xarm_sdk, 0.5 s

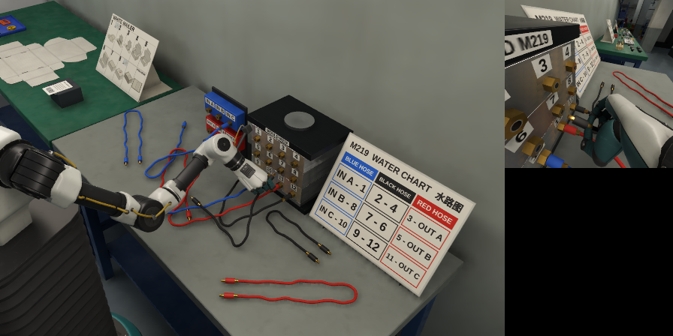R 560 -537 944, 48 -18 -86, -35 -94 0, 0, tips 18 36 106, 19 55 108, 7 45 63, -10 43 56, -22 42 51. Base. Camera -530 -1052 2010, 68 36 -64, 47 -88 1
arm.set_servo_cartesian([560.2, -536.6, 943.6, 179.9, -30.9, -20.5])
arm.set_gripper_position(0)
arm.move_thumb(17.5, 35.5, 106.2)
arm.move_index(19.1, 55.1, 107.9)
arm.move_middle(6.7, 44.8, 62.5)
arm.move_ring(-9.8, 42.9, 55.7)
arm.move_little(-22.0, 41.7, 51.0)
base.move(0.0, 0.0, 0.0)

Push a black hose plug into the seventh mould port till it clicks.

arm.set_servo_cartesian([567.5, -544.7, 944.2, 179.9, -30.9, -20.6])
arm.move_thumb(20.2, 54.1, 94.4)
arm.move_index(22.4, 37.7, 95.1)
arm.move_middle(6.8, 44.8, 62.5)
arm.move_ring(-9.8, 43.1, 55.4)
arm.move_little(-21.4, 41.0, 51.1)
